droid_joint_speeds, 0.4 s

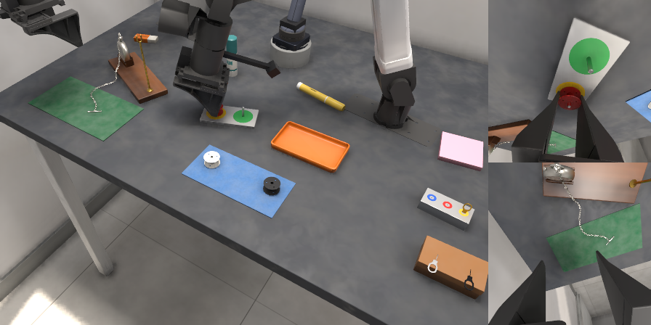R joints 0 25 73 82 89 1, 399 -297 127, 1 2 -100, 3 100 2, 75. L joints 52 19 104 41 89 -2, 287 10 23, 16 -23 -96, 81 59 -1, 29. Camera 753 461 540, -53 -43 -73, -63 78 0

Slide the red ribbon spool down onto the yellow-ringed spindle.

[0.00, 0.00, 0.00, 0.00, 0.00, 0.00, 0.00, 0.01, 0.01, 0.00, -0.01, -0.02, 0.01, 0.43]
